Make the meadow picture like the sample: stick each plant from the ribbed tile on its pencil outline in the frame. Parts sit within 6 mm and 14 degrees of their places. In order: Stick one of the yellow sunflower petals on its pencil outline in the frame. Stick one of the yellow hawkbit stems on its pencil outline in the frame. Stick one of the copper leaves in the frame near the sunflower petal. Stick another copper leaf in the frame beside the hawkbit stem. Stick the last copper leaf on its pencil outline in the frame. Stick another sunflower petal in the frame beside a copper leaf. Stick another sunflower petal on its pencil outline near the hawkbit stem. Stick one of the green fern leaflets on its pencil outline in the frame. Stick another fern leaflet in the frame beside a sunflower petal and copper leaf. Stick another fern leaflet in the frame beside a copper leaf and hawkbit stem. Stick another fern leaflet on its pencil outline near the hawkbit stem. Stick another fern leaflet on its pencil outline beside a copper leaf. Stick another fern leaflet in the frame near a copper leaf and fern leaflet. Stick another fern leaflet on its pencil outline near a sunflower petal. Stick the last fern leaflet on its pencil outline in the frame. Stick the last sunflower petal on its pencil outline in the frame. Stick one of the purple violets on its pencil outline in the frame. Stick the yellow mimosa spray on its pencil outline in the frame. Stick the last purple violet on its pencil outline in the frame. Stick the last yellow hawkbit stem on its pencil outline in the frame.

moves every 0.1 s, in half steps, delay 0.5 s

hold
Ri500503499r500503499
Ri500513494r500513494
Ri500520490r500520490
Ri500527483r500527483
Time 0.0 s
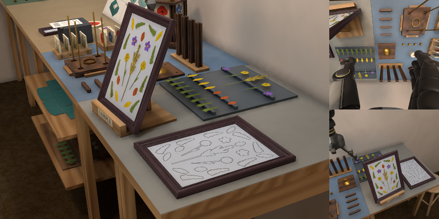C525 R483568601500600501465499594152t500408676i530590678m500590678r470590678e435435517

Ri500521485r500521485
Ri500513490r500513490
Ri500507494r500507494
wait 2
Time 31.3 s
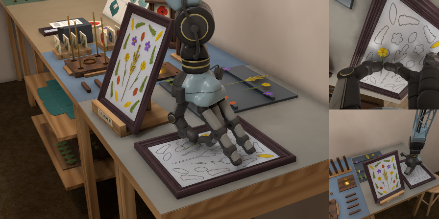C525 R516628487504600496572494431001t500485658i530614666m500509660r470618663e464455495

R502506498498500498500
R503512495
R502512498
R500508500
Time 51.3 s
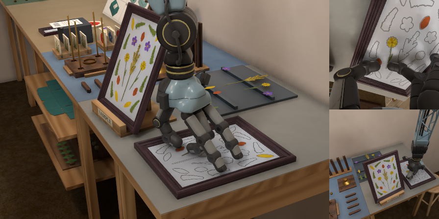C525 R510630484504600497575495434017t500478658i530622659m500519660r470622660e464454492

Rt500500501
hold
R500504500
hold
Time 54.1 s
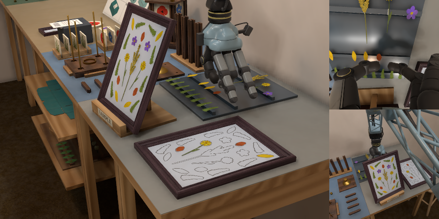C525 R535622555500600499540500408018t500478658i530622659m500519660r470624657e456470539

hold
R498512500
R498522500500502498500
R498522502
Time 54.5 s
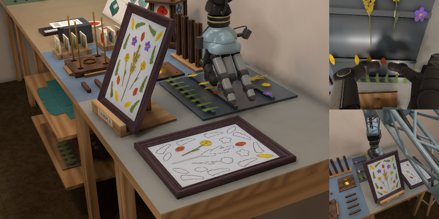C525 R535624557500600499539500408018t500478658i530622659m500519660r470624657e456472540

R498514502
hold
hold
R500504500
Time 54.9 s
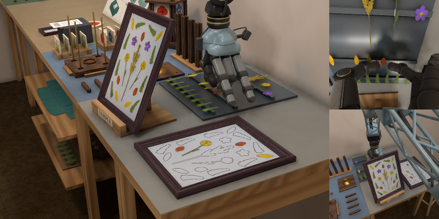C525 R535627557500600499539499408018t500478658i530622659m500519660r470624657e457474540

Rt500500501m500501500
R500504498
hold
Rt500500501
hold
Rt500501501i500503497m500499501
Rt500504501m500496501
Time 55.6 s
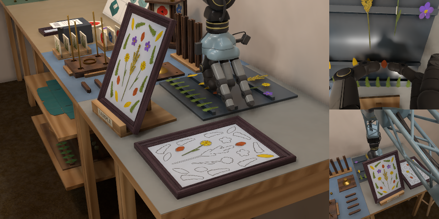C525 R535628557501600500538499408018t500478657i530622659m500519660r470624657e457474541

Rm500495500
Rt500504500i500503497m500495500
Rt500503500m500495500
Rt500503500m500501500
Rt500499500m500499500
Ri500502498m500498499r500498502
Ri500501499r500497503
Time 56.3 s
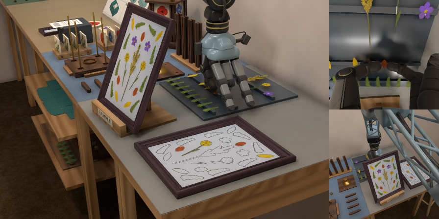C525 R535628557501600499538499408010t500482658i530621660m500516660r470624657e457474541

Ri500501499
R500502500i500501499
R500500500
hold
R498496500
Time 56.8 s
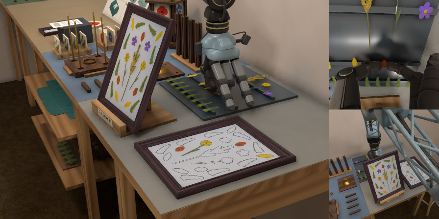C525 R535628557501600499538499408009t500483657i530620661m500515660r470624658e457474541

R498490500r500499501
R499484496t500501500
R498478488
R494474469500502500500
